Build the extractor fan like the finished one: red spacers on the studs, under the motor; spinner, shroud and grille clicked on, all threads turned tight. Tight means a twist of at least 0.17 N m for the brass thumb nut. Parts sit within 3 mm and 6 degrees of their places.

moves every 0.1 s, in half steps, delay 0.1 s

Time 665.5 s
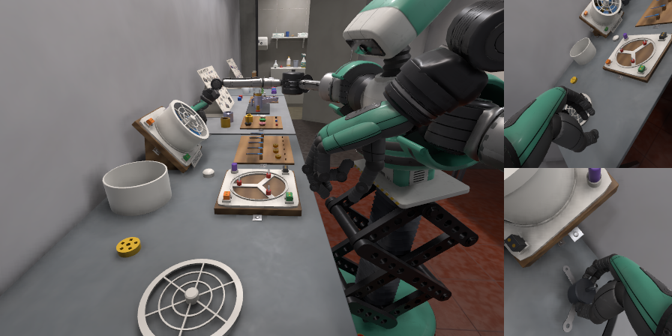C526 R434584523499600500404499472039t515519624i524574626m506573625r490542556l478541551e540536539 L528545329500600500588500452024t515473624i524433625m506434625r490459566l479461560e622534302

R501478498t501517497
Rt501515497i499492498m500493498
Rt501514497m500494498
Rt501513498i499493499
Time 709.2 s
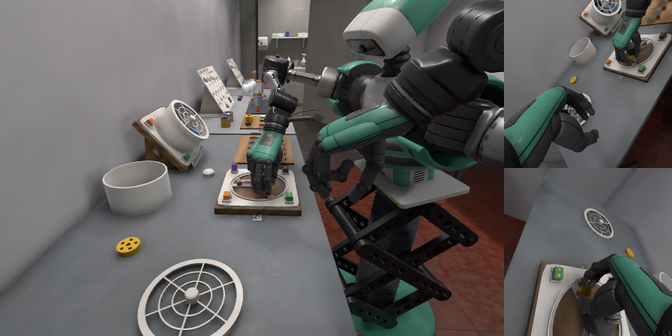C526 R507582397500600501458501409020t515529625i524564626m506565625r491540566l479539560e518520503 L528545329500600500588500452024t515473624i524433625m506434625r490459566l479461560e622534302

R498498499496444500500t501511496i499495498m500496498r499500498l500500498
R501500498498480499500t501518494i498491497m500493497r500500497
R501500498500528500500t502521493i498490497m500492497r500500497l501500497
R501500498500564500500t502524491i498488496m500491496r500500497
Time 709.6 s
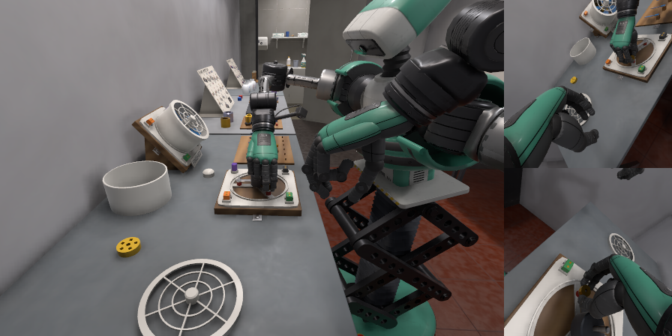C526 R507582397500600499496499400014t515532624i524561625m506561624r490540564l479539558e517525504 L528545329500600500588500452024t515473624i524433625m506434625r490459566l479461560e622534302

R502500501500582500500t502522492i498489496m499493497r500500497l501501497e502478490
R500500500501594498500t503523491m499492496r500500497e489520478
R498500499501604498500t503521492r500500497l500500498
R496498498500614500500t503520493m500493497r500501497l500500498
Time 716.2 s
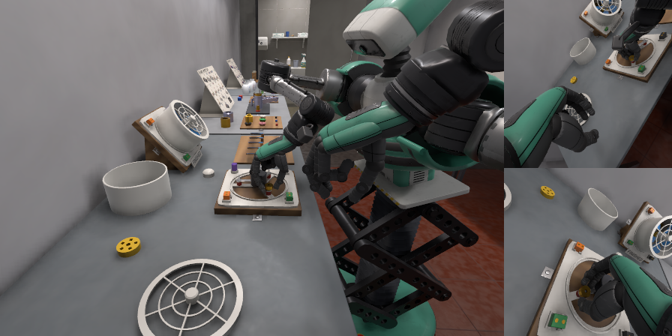C526 R506581397499600500403499523022t514528624i523564625m506565625r490541557l478541552e514522473 L528545329500600500588500452024t515473624i524433625m506434625r490459566l479461560e622534302

R499502502498396499500i500501500l500499503
R500500504498378499500i500501500e507504615
R503500503498378499500r500500502l500500502
R502500501497384501500r500500502e517510591
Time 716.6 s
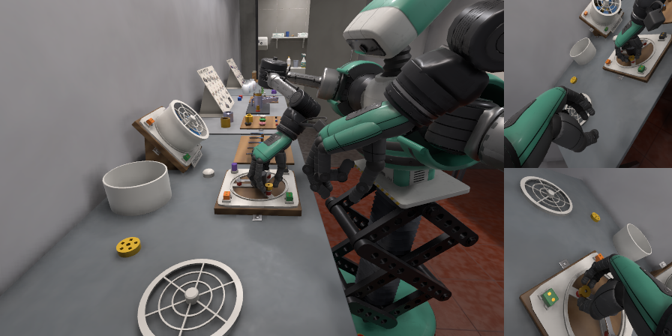C526 R506582397500600500411500454023t515528624i523566625m506566625r490540563l478540556e514521490 L528545329500600500588500452024t515473624i524433625m506434625r490459566l479461560e622534302

R501500498497392501500t500503500i500498500m500498500r500500503l501499504e516500565
R500498500497402501500t500505500i500496500m500496500e513496538
R500498500498408499500i500496500m500496500
R498496499498418499500t500506498m500498499r500500499l501500500
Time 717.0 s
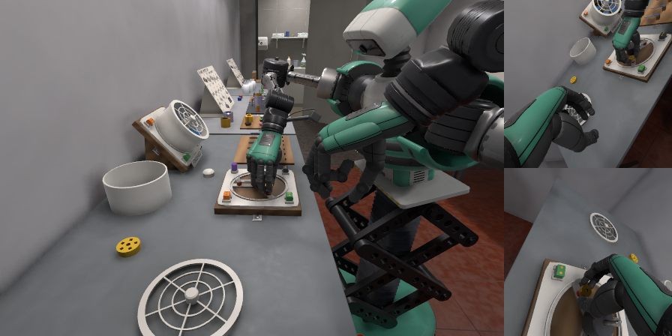C526 R507582397500600501466501406018t515531625i524563625m506564625r490540566l479539560e517522504 L528545329500600500588500452024t515473624i524433625m506434625r490459566l479461560e622534302

R499498497496448498500t501515495i499494498m500494497r500500497l500500498
R501498498498484499500t502524490i498490496m500490495
R501498498500530500500t501525490r500500497l501500497
R501500498500566500500t501525490i499490496m499490496r500500497
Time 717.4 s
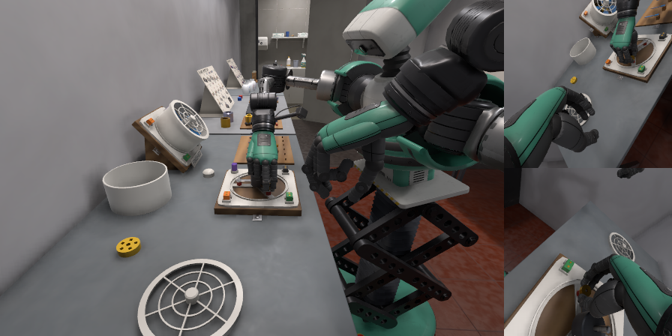C526 R507582398500600500494500400013t517533624i523561625m507562624r490540564l479539558e517527505 L528545329500600500588500452024t515473624i524433625m506434625r490459566l479461560e622534302

R501500498500584500500t500522491i499492497m499491496r500500497l501501497e498502495
R498500499500598500500t501524490i499491497m499489496r500500497e487542473
R496498498500610500500t502523491m500489496r500500497l500500498
R496498498500618500500t502522491l500500498
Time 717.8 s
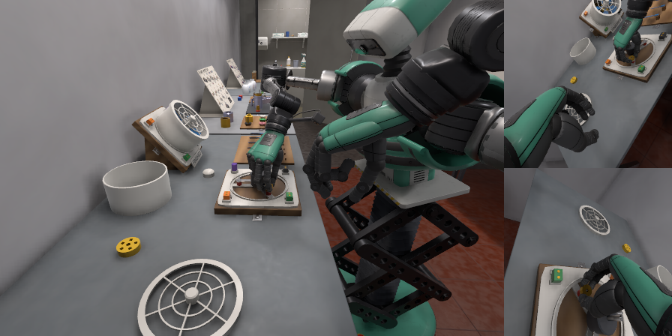C526 R507582397501600500436500423013t515534623i524560624m506562624r490540560l479540555e516527503 L528545329500600500588500452024t515473624i524433625m506434625r490459566l479461560e622534302

R496498498502624501500t502518494i499494498m500492497r500500498
R496498498502626501500t500507498i499498499m499497499r500501500l500501500
R498498499502622501500t500500499i500501500m499500500r500500501l500500501e500484379
R499498502504582502500t500500499i500502500m500501500e506472418
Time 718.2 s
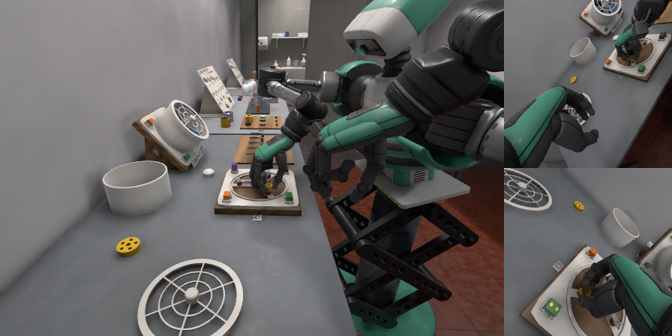C526 R507582397500600499400500499014t515532624i524560624m506562625r491540559l479540553e513528484 L528545329500600500588500452024t515473624i524433625m506434625r490459566l479461560e622534302

R499498502504528502500t501499500i500502500m500502500
R498500504502462501500i500503500m500502500
R499500502500410500500i500501500
R498500504500382500500m500500499
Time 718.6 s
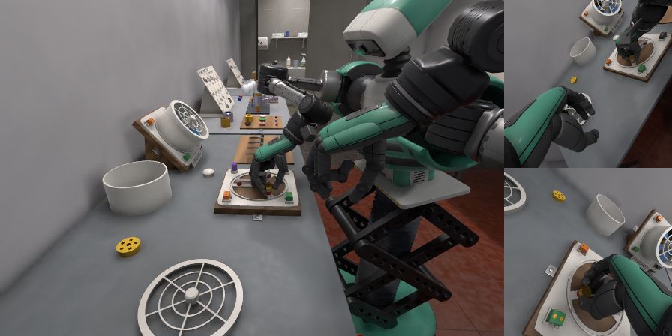C526 R506582397499600500400499504019t516530624i524563624m506565625r491540560l479540554e513525477 L528545329500600500588500452024t515473624i524433625m506434625r490459566l479461560e622534302

R501500503500374500500t499501499
R501500503500380500500e516518604
R500500500497388501500t499501499
R500498500497396501500t500498501i500499501m501498501r499500506l500499506e515506554
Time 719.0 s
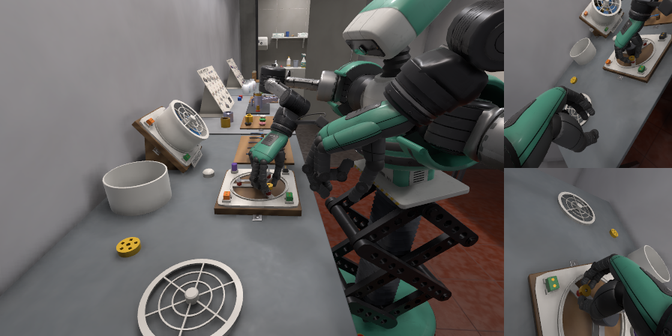C526 R507582397500600501431501428019t515530623i524563624m506564624r491540560l479540554e515527498 L528545329500600500588500452024t515473624i524433625m506434625r490459566l479461560e622534302

R500498500497402501500t500497501
R498498499498408499500i500498501m500497501
R501500498496436498500t500507498i499498499m500499499r500501501l500500501e498520499
R501500498498474499500t501519494i499494497m499494497r500501498l501501498
